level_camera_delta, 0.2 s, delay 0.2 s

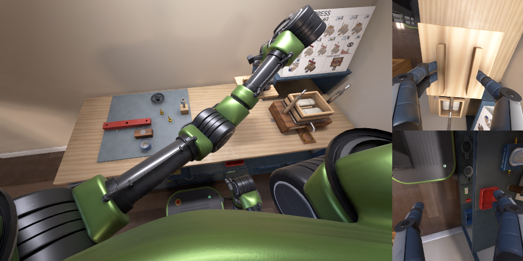R 195 823 61, -4 97 24, -15 -25 96, 126, tips 0 -75 146, 12 74 147, -12 74 147. L 260 393 463, 0 100 -1, -15 1 99, 64, tips 0 40 145, 12 -41 146, -12 -41 146. Base. Head -9 60. Camera 1526, 0 87 50, 100 0 0

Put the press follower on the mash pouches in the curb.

R500500500500500500500t500500500i500500500m500500500 L500499499500500500485t500466490i500529494m500529494 B501390501
